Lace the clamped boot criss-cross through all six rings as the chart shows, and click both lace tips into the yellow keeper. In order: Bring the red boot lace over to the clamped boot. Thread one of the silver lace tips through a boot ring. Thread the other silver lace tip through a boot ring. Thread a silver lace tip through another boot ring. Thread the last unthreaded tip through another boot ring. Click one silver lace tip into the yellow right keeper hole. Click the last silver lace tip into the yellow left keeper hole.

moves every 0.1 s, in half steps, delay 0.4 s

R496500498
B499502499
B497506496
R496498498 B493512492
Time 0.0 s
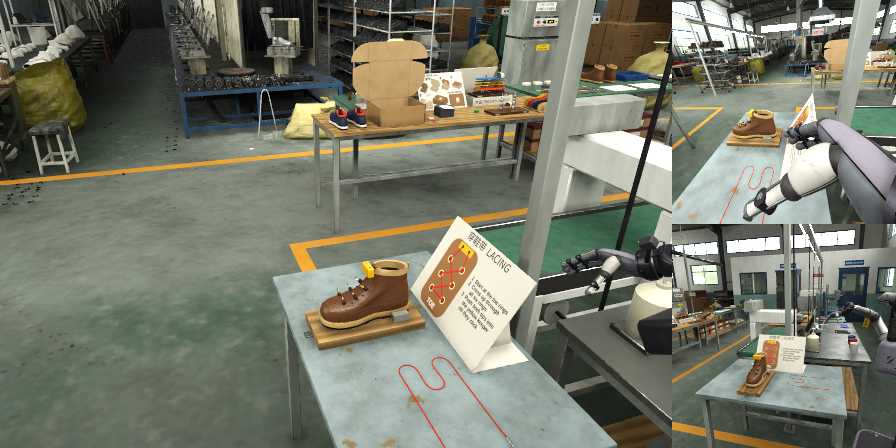C526 R618639468421561496495500600081t513490603i518589604m503590605r489590602e710641405

B489519487
B486525483
B484531480
B481537477
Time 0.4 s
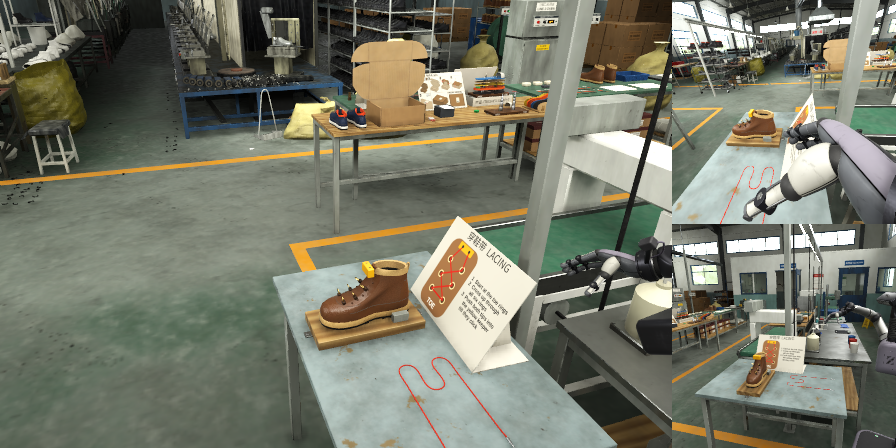C526 R617639467421561496496501600081t513490603i518589604m503590605r489590602e708641402

B478542473
B476546469
B474550467
B472554465
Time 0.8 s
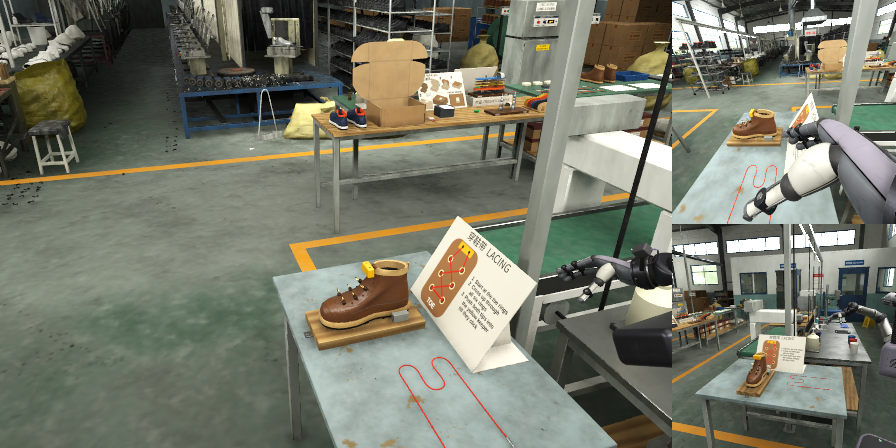C526 R611639460421561501502500600081t513490603i518589604m503590605r489590602e698641390

B471557463
B470560461
B468562459
B467564458
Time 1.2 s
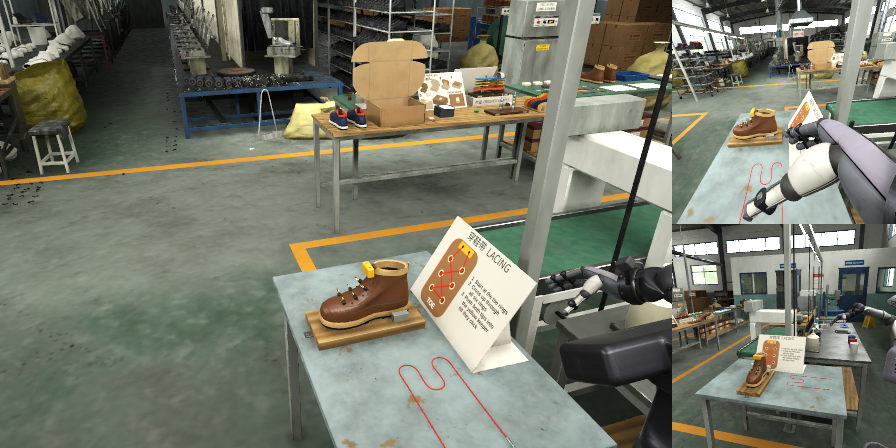C526 R599639450421561509512500599081t513490603i518589604m503590605r489590602e679641371

B467564458
B468564458
B468563459
B468562460
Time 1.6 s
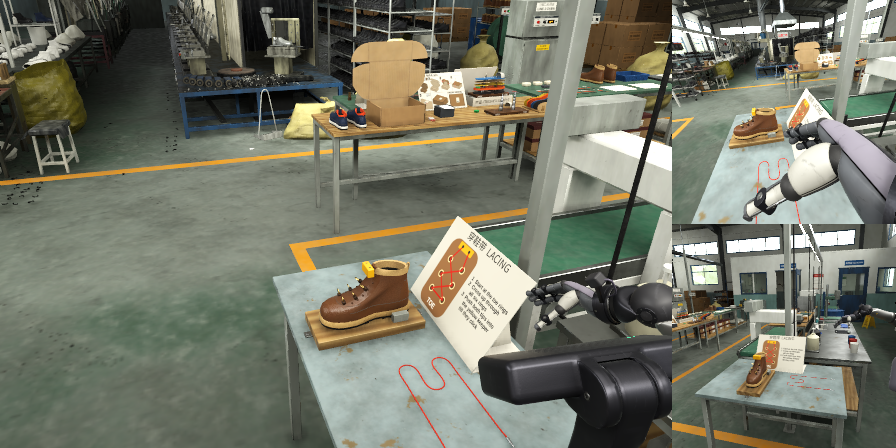C526 R583639439423561519524500597081t513490603i518589604m503590605r489590602e653641351

B469560461
B471558462
B472555464
B474551467
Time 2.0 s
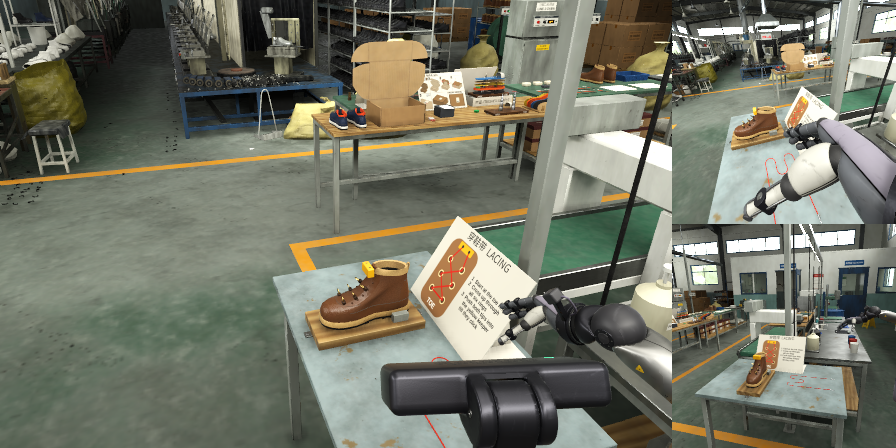C526 R566639430426561528536500593081t513490603i518589604m503590605r489590602e624641334

B476546470
R500500502 B478542472
B481537475
B484531479
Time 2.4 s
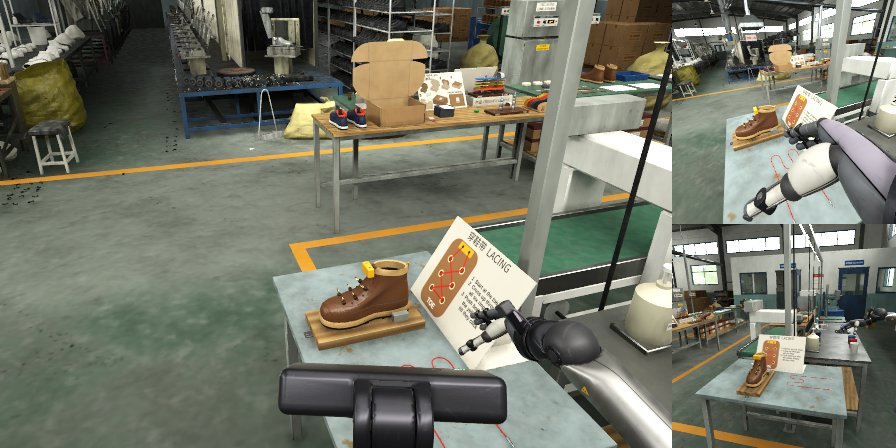C526 R549639423430561536546500589081t513490603i518589604m503590605r489590602e597641322

B486525484
B489519488
B493513491
B496507495
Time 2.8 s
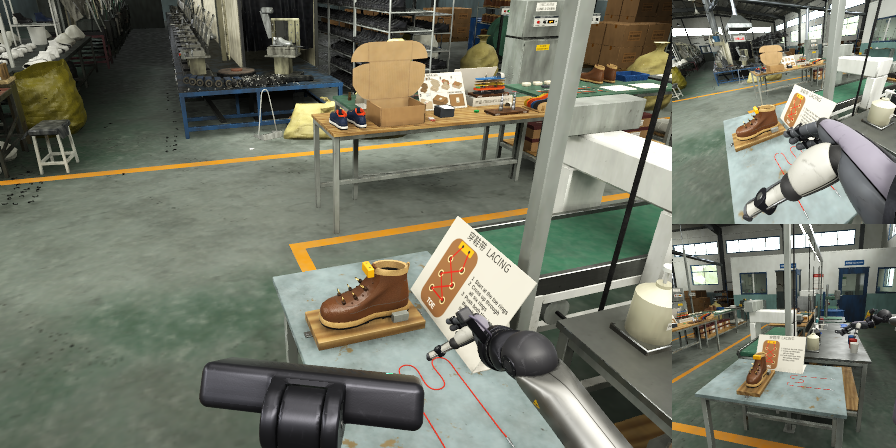C526 R538639420433561542553500585081t513490603i518589604m503590605r489590602e578641315

B499504498
B502505498
B504511496
B505518493
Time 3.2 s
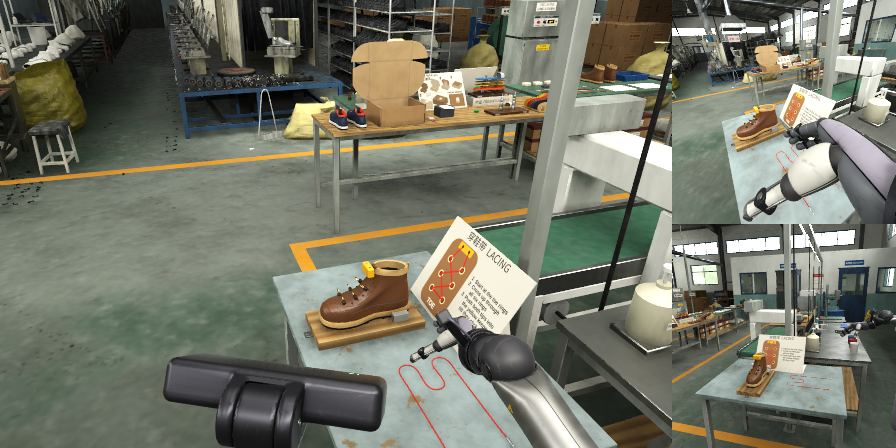C526 R534639419434561544555500583081t513490603i518589604m503590605r489590602e570641313

B507525490
B509531488
B511536485
B513541483
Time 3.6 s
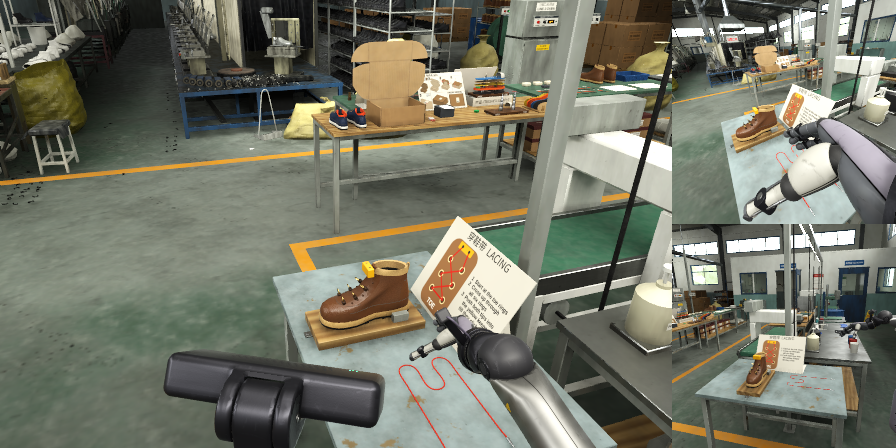C526 R533639422434561545556500583081t513490603i518589604m503590605r489590602e567641316

B515546481
B516550480
B517554478
B518558476
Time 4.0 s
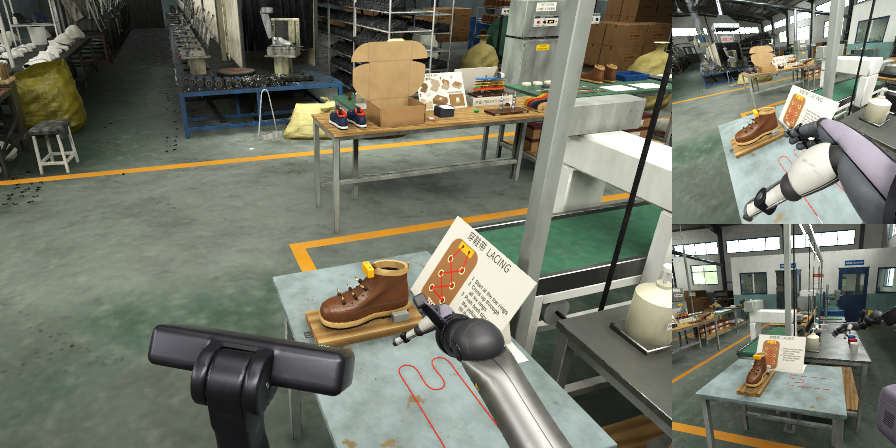C526 R527639432436561547560500580081t513490603i518589604m503590605r489590602e557641325

B520561475
B521564474
B521566473
B521568472
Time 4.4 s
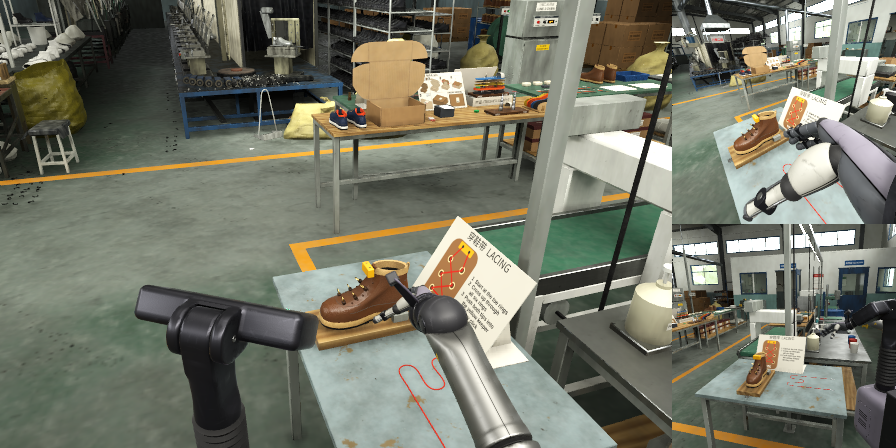C526 R520639449440561552565500576081t513490603i518589604m503590605r489590602e543641339

B522569472
B523569472
B523568472
B522568472
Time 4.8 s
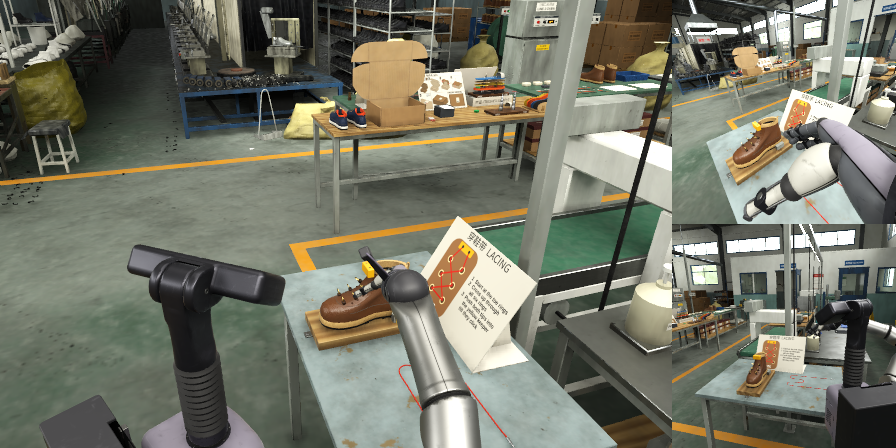C526 R512639469444561556571500570081t513490603i518589604m503590605r489590602e526641358

B521567473
B521565474
B520563474
B519560475
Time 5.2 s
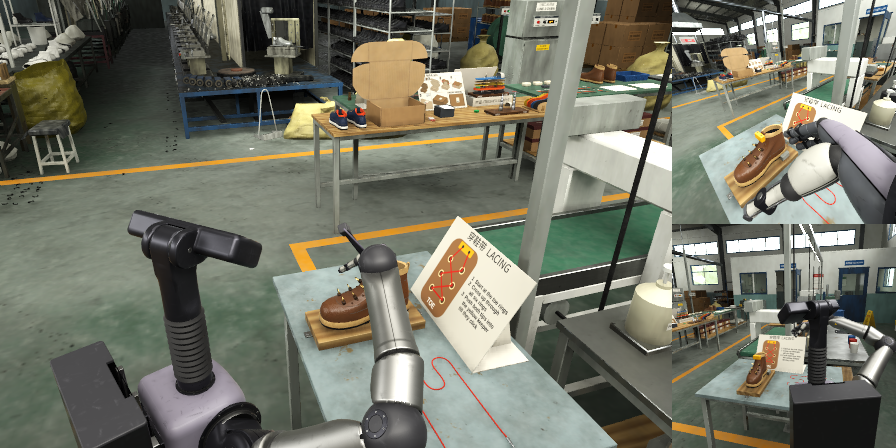C526 R507639491449561561577500564081t513490603i518589604m503590605r489590602e511641379

B518557477
B517553479
B515548480
B513543482
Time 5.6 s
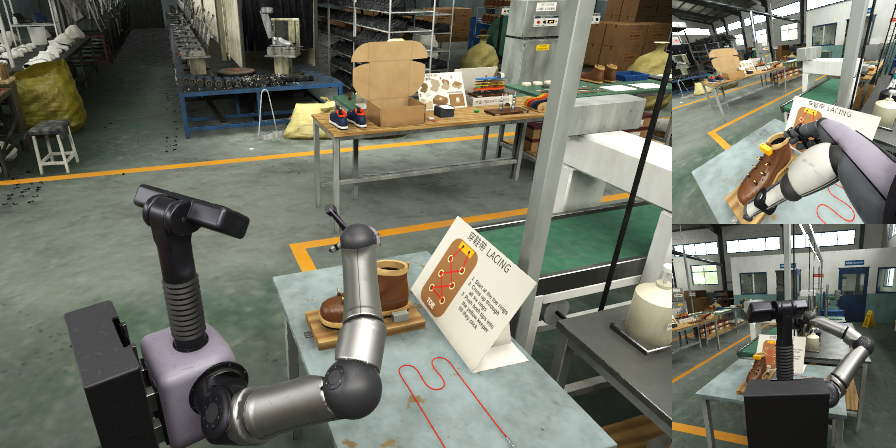C526 R503639512454561565582500558081t513490603i518589604m503590605r489590602e498641400

B512539484
B510534487
B509528489
B507521491
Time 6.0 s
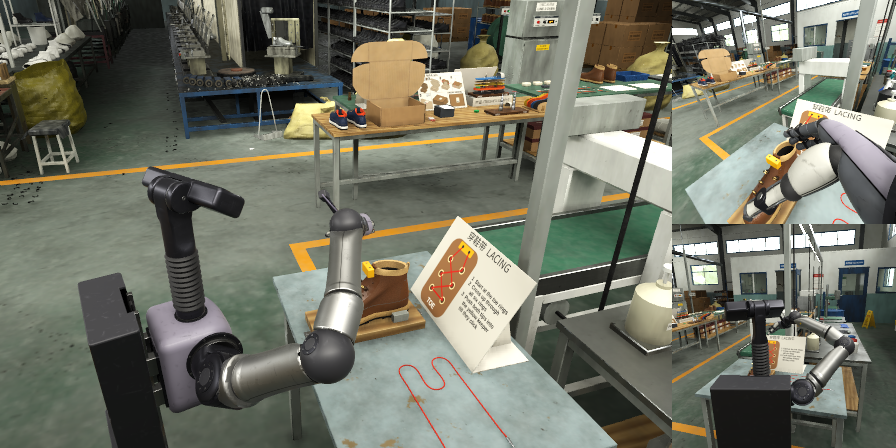C526 R501639528458561567585500553081t513490603i518589604m503590605r489590602e489641416

B505515493
B502509496
hold
hold
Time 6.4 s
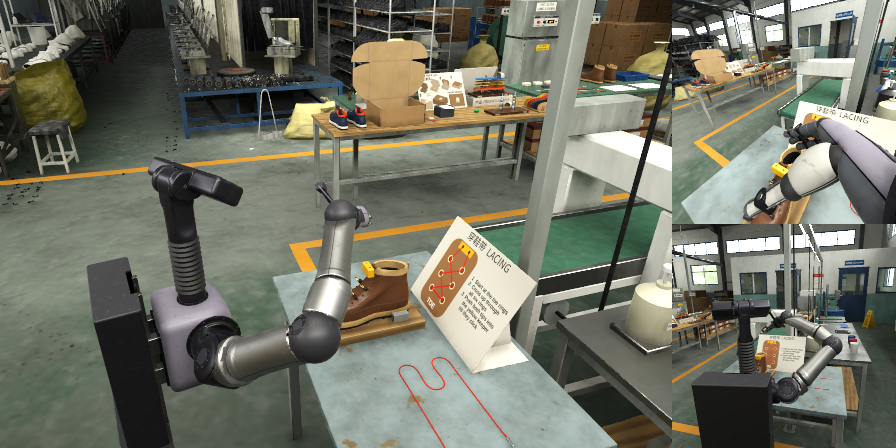C526 R500639538461561569587500550081t513490603i518589604m503590605r489590602e485641426

hold
hold
hold
hold
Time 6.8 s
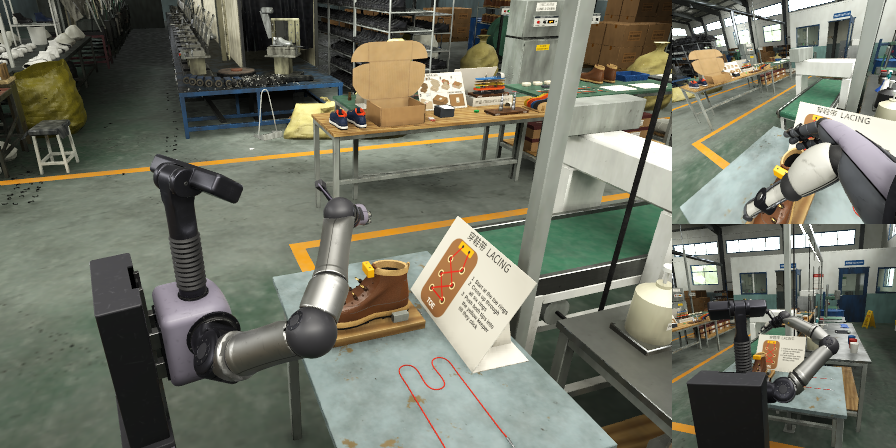C526 R500639539461561569587500549081t513490603i518589604m503590605r489590602e484641428

hold
hold
E491502
E467506
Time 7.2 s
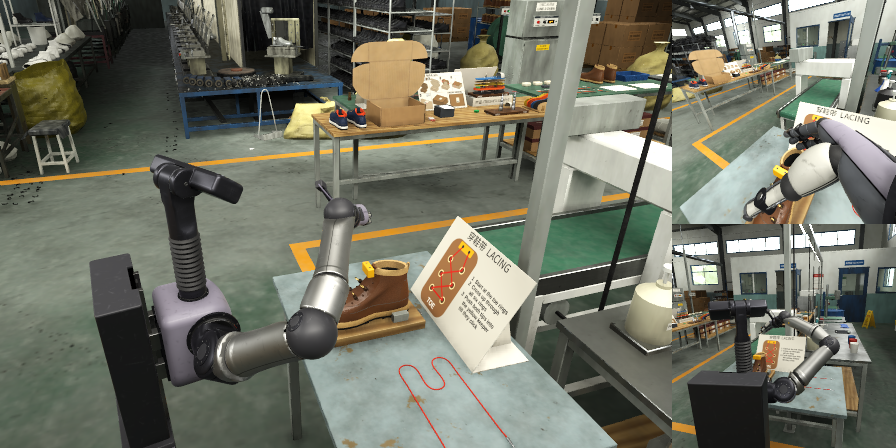C526 R500639539461561569587500549081t513490603i518589604m503590605r489590602e484641428

E434512
E401518
E379523
E371524
E379523
E403518
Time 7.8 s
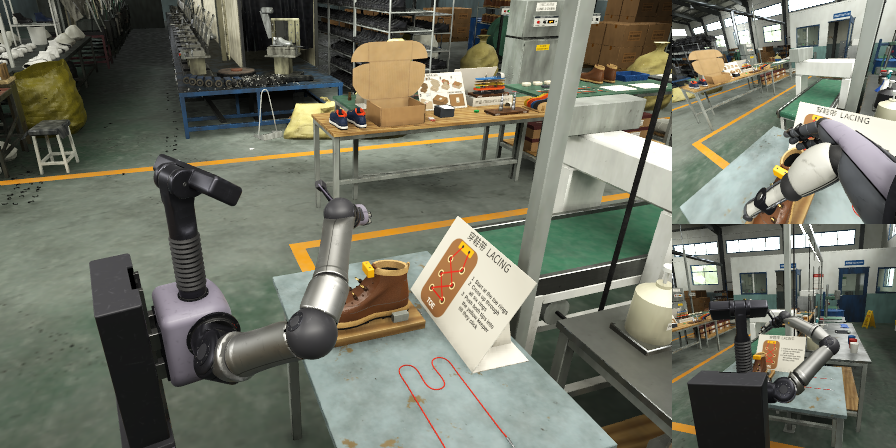C526 R500639539461561569587500549081t513490603i518589604m503590605r489590602e484641428

E438512
hold
hold
hold
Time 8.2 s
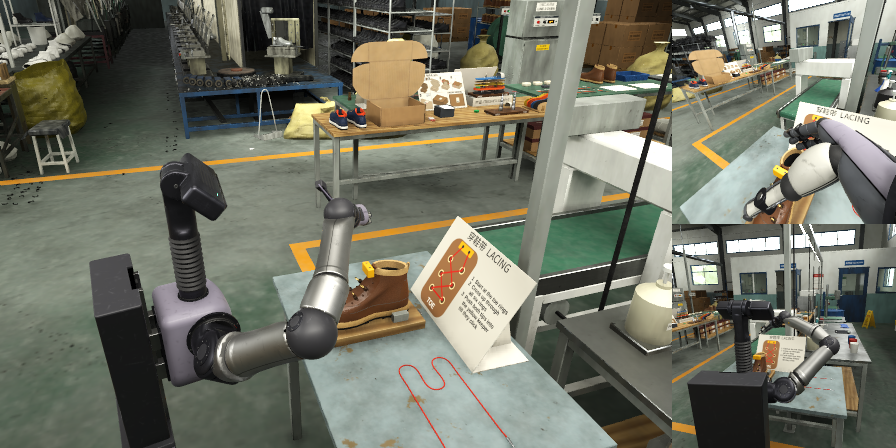C526 R500639539461561569587500549081t513490603i518589604m503590605r489590602e484641428

hold
hold
hold
hold
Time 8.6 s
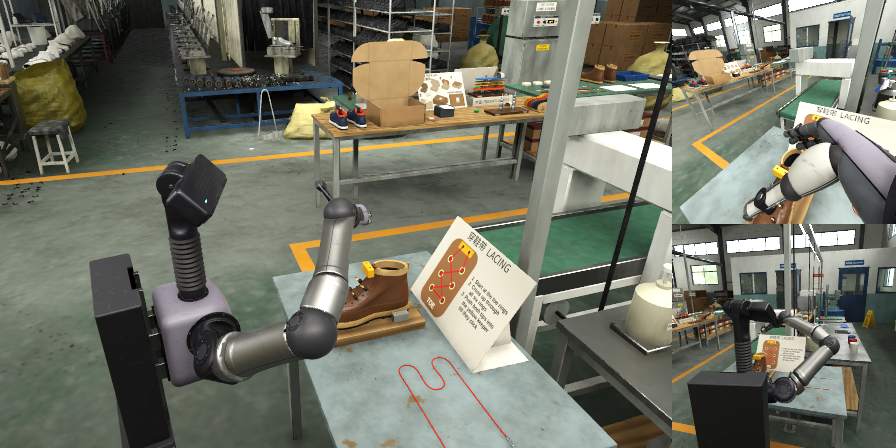C526 R500639539461561569587500549081t513490603i518589604m503590605r489590602e484641428

Rm500497500
Ri498500500m500480498r500487501
Ri496500500m501457483r500463494
Ri495500500m502452463r502447471
Rm501469462r502457456
Rm501488475r502481462
Rr501496481
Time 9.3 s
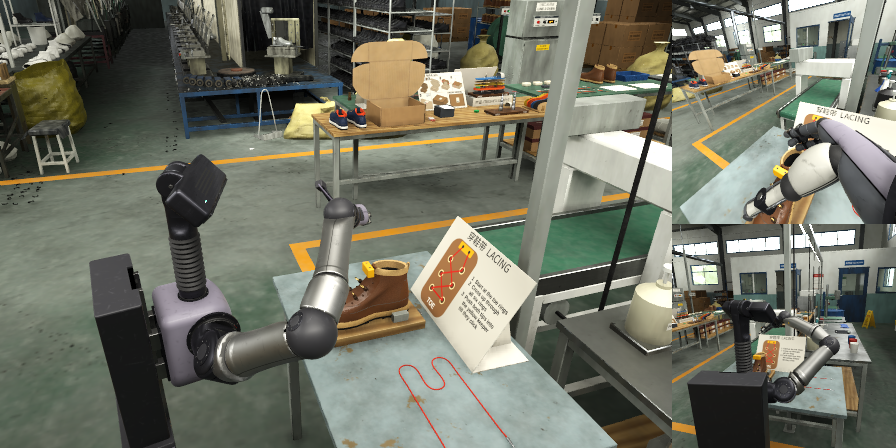C526 R500639539461561569587500549077t513490603i516589604m504569603r489576603e484641428

Rm500499495r500499494
Rm500499497r500499496
R500498502
R504496504502502498500
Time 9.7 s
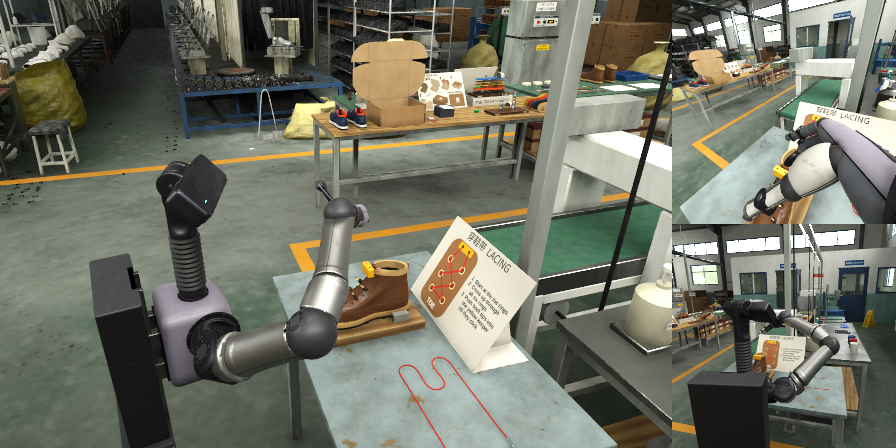C526 R500639539461561569587500549060t513489603i513587604m505537566r491534560e484641428

R512492506506506498500
R522488509510510496500
R534482511514514495500e504502502
R541474514518518493500e506504504
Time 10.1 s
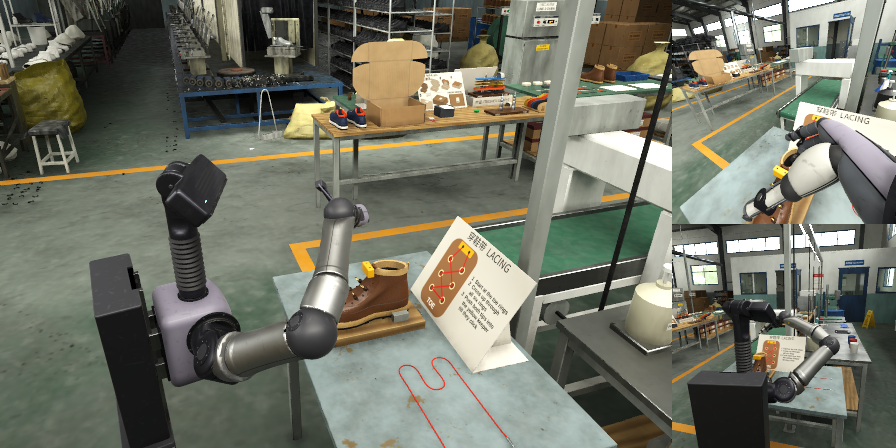C526 R501639539461561569587500549060t513489603i513587604m505536563r491533556e484641428

R549468516524520491500e508504506
R555460518528522489500e506504506
R557454518533522487500e506502508
R557448516537520485500e508504508
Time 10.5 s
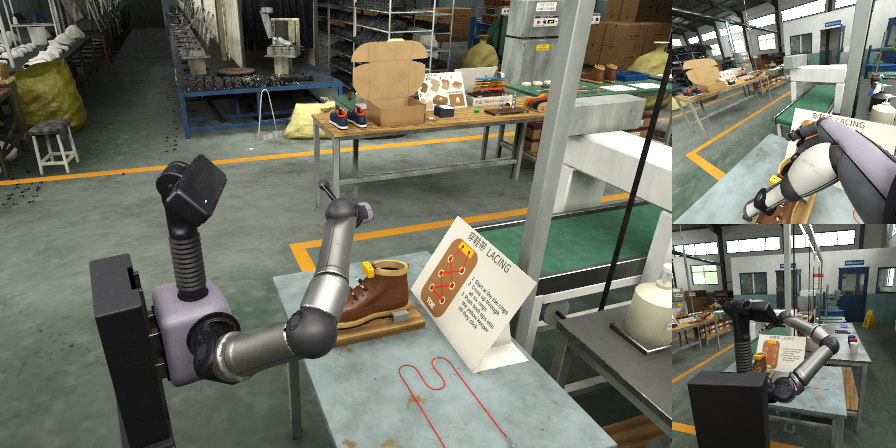C526 R505636540468557576590495543060t513489603i513587604m505536563r491533556e484641428

R553442516541516482500e508504508
R547438516543510480500e510506510
R537436516545504478500e510506510
R525440515543496478500e510506512
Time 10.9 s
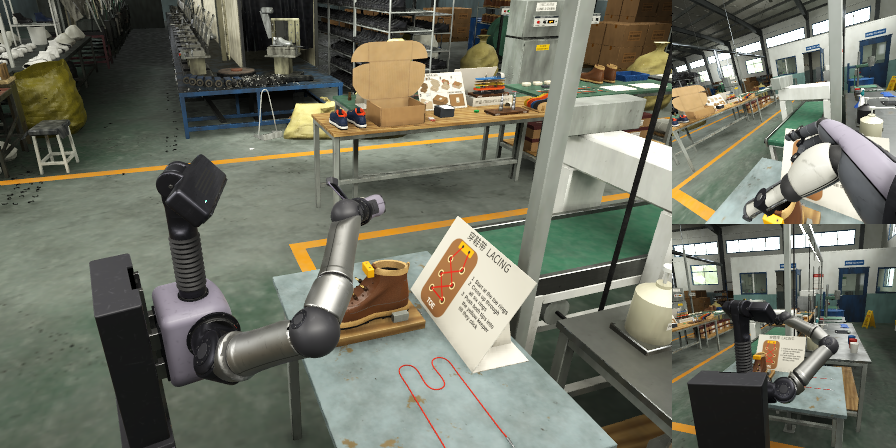C526 R515629543480545587594483530060t513489603i513587604m505536563r491533556e486641430

R511446514539488476500e512506512
R499458516533480475500e512508512
R485472517525472475500e513510515
R475492521515466477500e513510515
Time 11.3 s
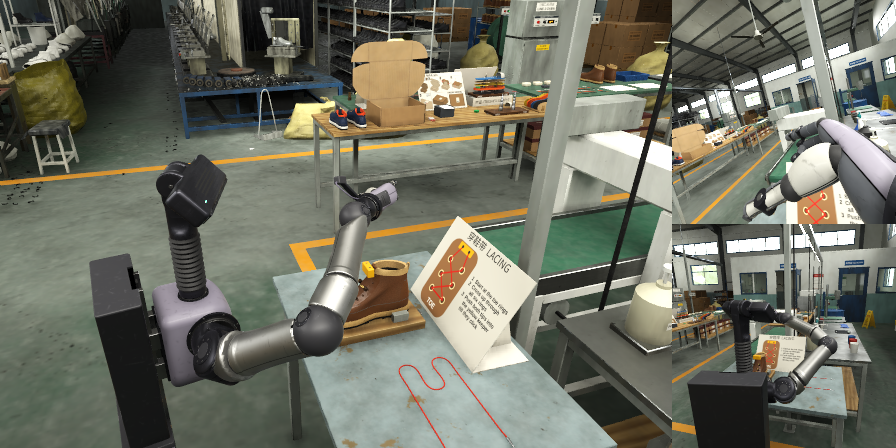C526 R523619546488524596592466520060t513489603i513587604m505536563r491533556e487642432

R465514523503460478500e515512515
R463540523491456482500e515512515
R463570523475456485500e515512517
R469598521460458488500e513512517
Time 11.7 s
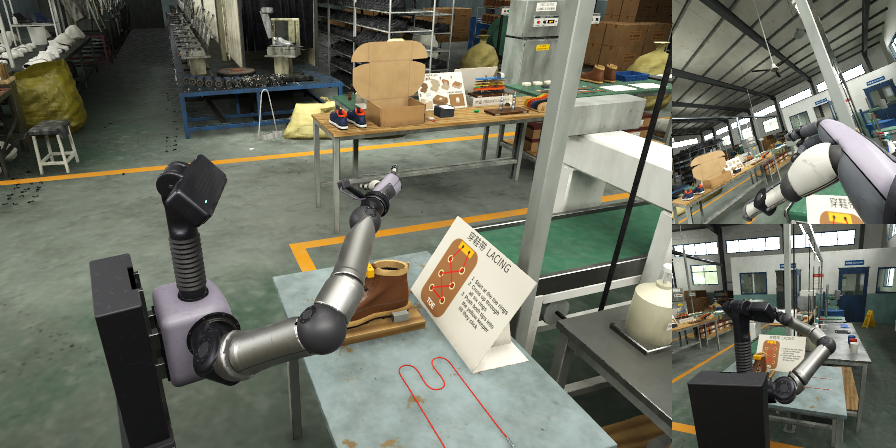C526 R521613548478512597584451525060t513489603i513587604m505536563r491533556e489643434

R479620515446464494500e513512517
R492636508434472497500e513512517
R508650496426482501500e511510516
R529660483418496505500e511510516
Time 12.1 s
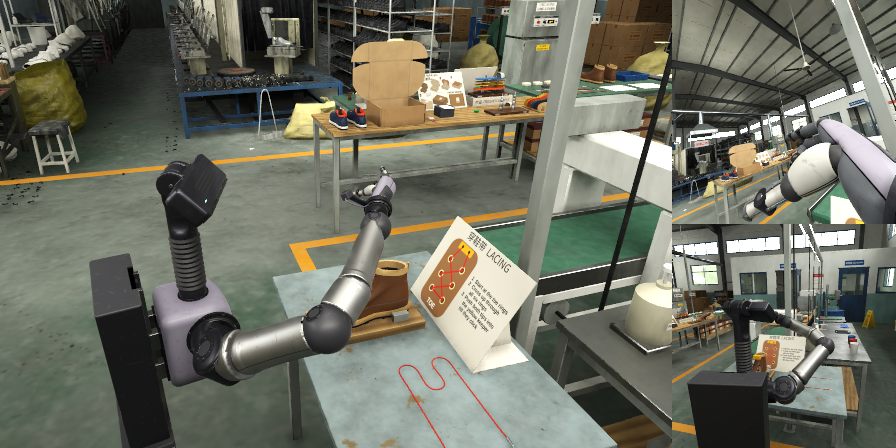C526 R515621551458522588570447547060t513489603i513587604m505536563r491533556e491645436

R545664468414510506500e511510516
R562660454412522506500e511510516
R574650441412534504500e509510516
R587638429414546500500e509510516
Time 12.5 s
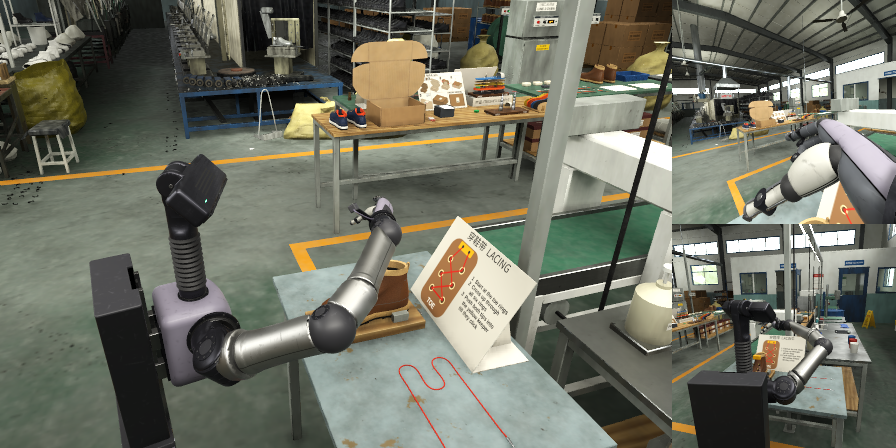C526 R515645551447551568563470572060t513489603i513587604m505536563r491533556e493647439

R593624420418554497500e509510516
R598604412424562493500e509510514
R598586406432566489500e507508514
R594566406441568484500e508508512
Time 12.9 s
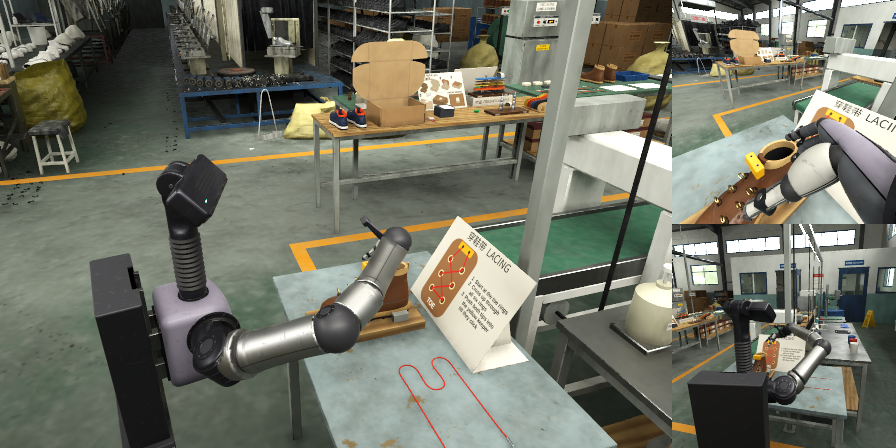C526 R526671542453576544573507568060t513489603i513587604m505536563r491533556e495649441

R588550406447566480500e506508510
R582534409453564476500e506508510
R574522415461560476500e506508510
R563512425467554475500e506508508
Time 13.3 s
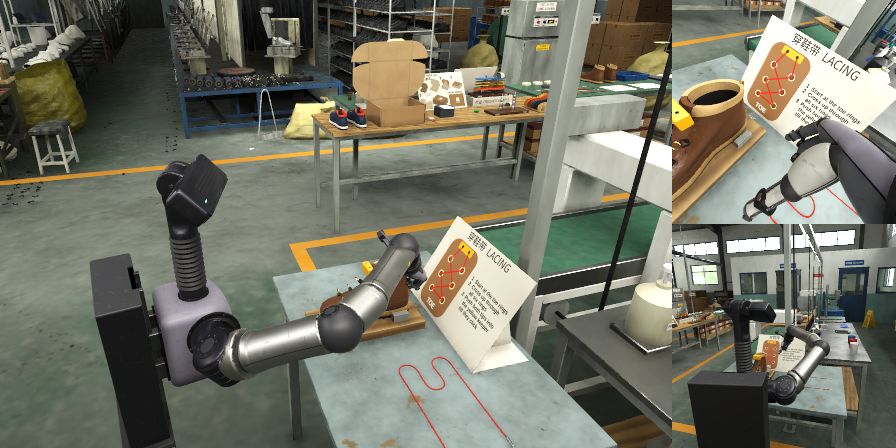C526 R542687527467591525592524533060t513489603i513587604m505536563r491533556e496650443

R555504434473548475500e504506508
R544498444479540477500e504504506
R534496455483532481500e502502506
R523494467487524485500e502502504
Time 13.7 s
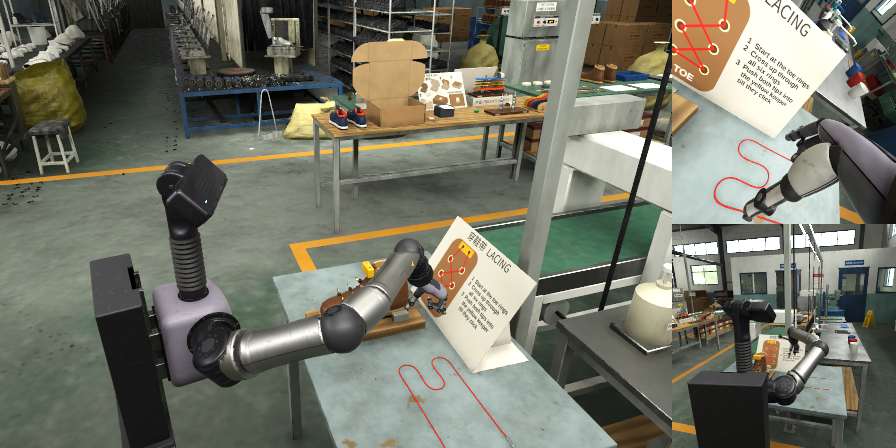C526 R555692512485598511599516495060t513489603i513587604m505536563r491533556e497652445

R515494479490516488500
hold
R502498494498504496500
R500498498
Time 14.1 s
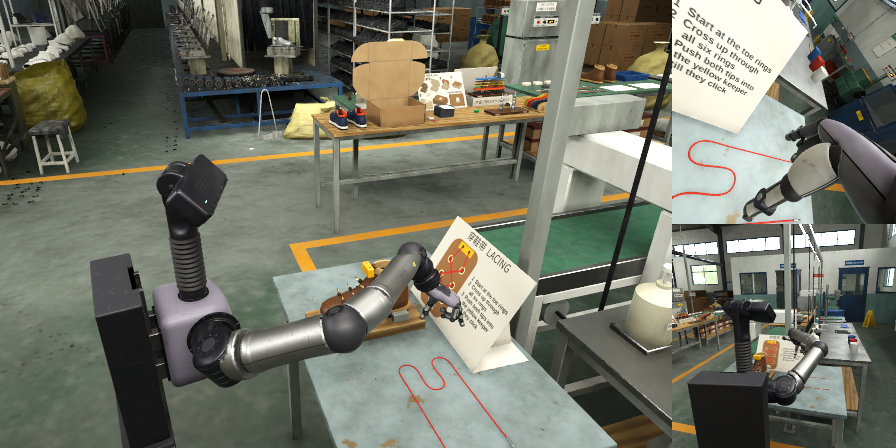C526 R562692504497600502597504475060t513489603i513587604m505536563r491533556e498652446

R498498500
hold
hold
hold
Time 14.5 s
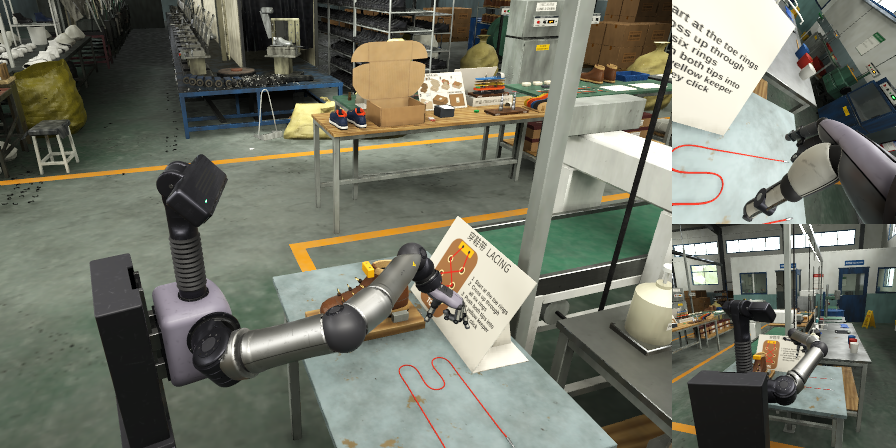C526 R564692502500600500596500471060t513489603i513587604m505536563r491533556e498652446

hold
R496496502
hold
hold
R496496502
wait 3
R500548500t500505501i500494501
R504598496t500510499i500488494
R508640494t500512495i500488491e518554491
R510654494t500513489i500492489e520562495
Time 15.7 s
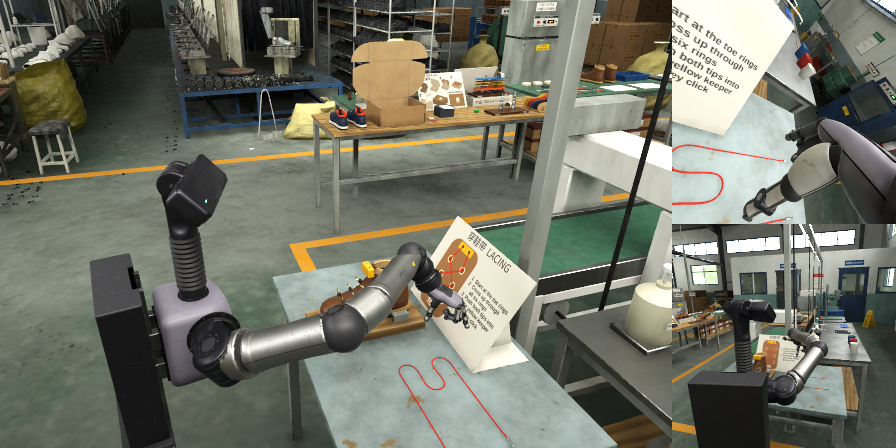C526 R563692502500600500596500471060t513489603i513587604m505536563r491533556e498652446

R508660494t500512487i501492489e520564501
R506656496t500512491i501490494e518562507
R502640496t501511495i501490496e515554513
R500616498t501510498i501491499e511546512
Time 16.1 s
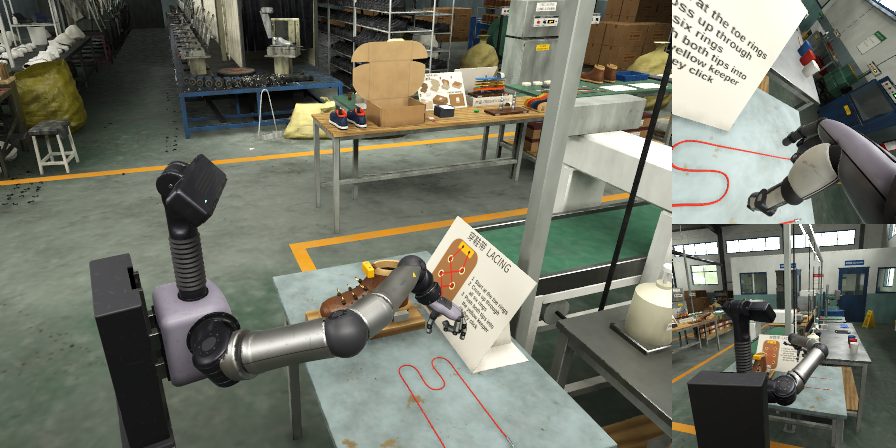C526 R565707501500600500596500471042t513501602i513573599m505536563r491533556e500659445

R498576498t501511499i501489500e508530510
Rt501508500i501495500e504520502
R498514500i501495500
R498502500500502500500t500503500i500499500
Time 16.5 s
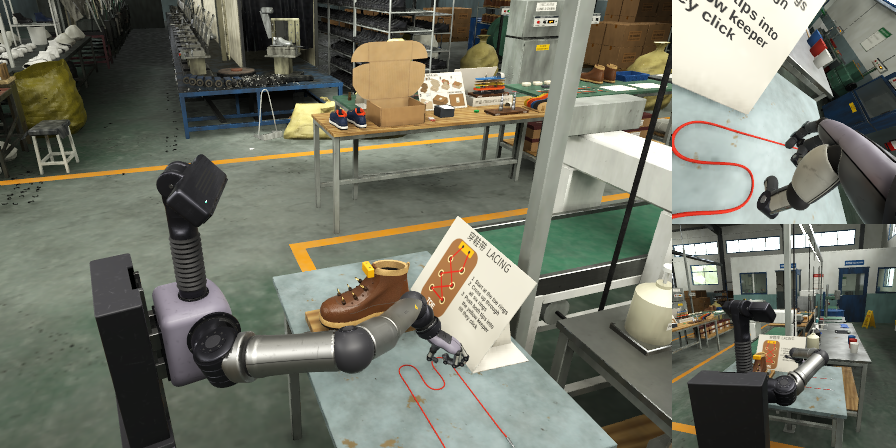C526 R566731501500600500596500471022t513515591i514563591m505536563r491533556e503668446

Rt500498499i501493498m500500499r500501499
Rt500497500i500498500m501500500r500501500
R498498502t500500499i500498499
Rt501511496i501492496m500500498r500500499
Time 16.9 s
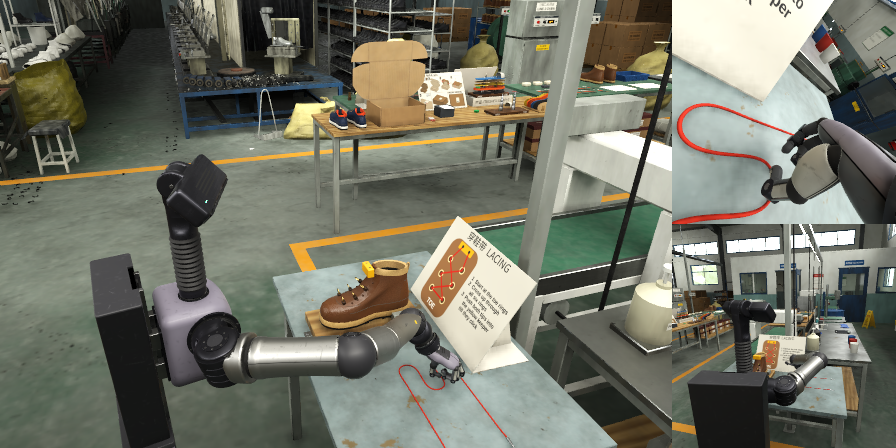C526 R566738500500600500596500471009t515524591i515555591m505536563r491533556e503670447

Rt500503500i500499500m499500500r500499500
Rt500507498i501493498m499500499r500500499
Rt500497502i499505503m500500501r500500501
hold
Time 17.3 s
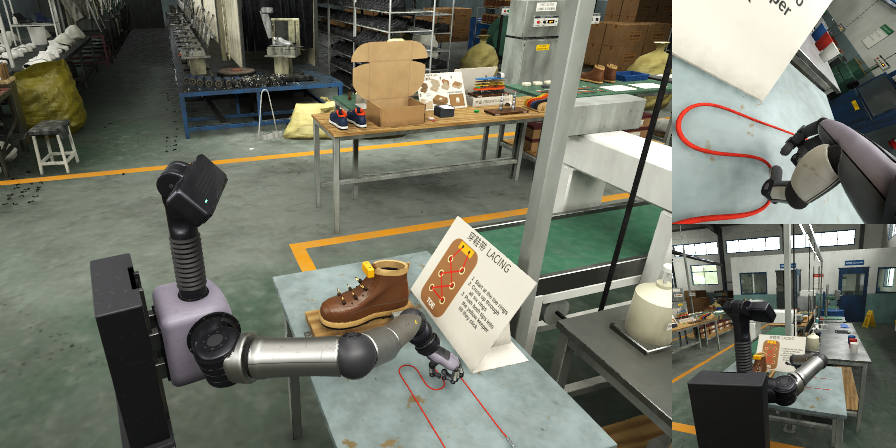C526 R566738500500600500595500470009t514523590i515552591m506536562r491534555e503670447

hold
R502514496500496500500
R504530494500492500500
R504540492500492500500
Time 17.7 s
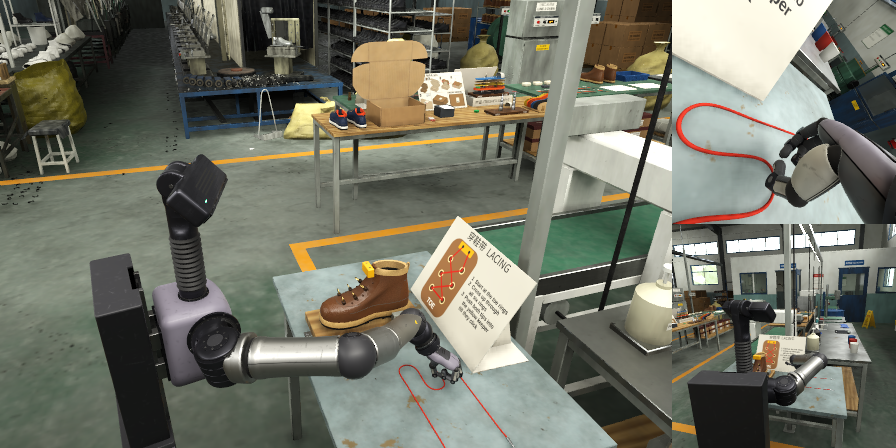C526 R566738500500600500595500470001t515529589i515549590m505536561r491534555e503670447

R504538494
R502532496500496500500
R500524498
R498524500
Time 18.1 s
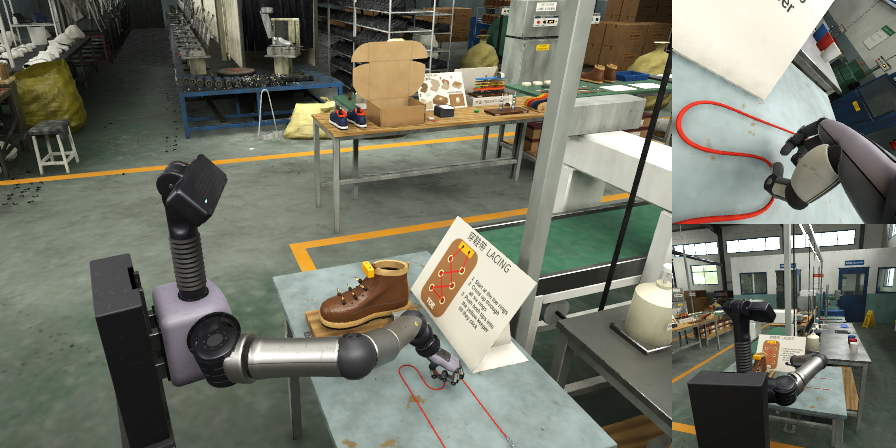C526 R567741500500600500596500472006t515526590i515552592m505536562r491534556e503672447

Ri499502502
Rt499499502
hold
Ri499503503
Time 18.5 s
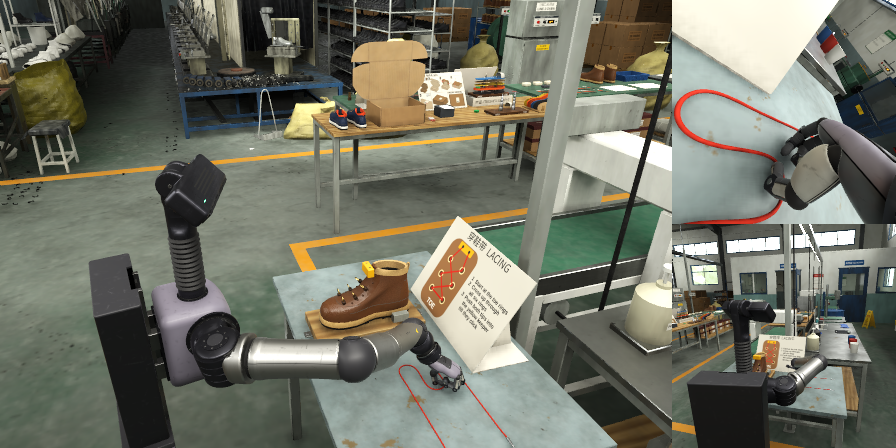C526 R567744499501600500597500474005t515527589i515552590m505536562r491534556e503673447

Rt499498503i499503504
hold
Ri499503504
R498522500498498502500t499498503i499504504
R498518504498488502500
R498514510498474502500t499497503
R497510514498466502500t499497503i499504504
R495504516498460502500t499496503i499505504
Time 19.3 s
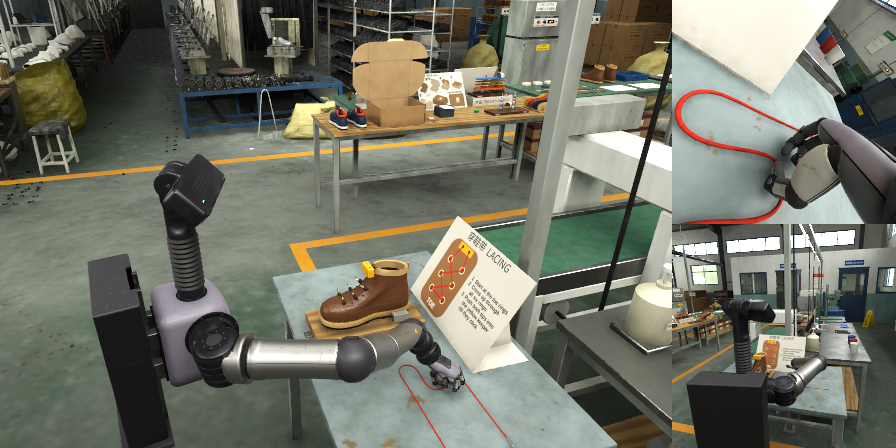C526 R567744499501600501597499474005t515527590i515552590m505536562r491534556e503673447

R493500520498458502500t500496503
R493498520500460502500
R495498514500470502500
Rt501498501
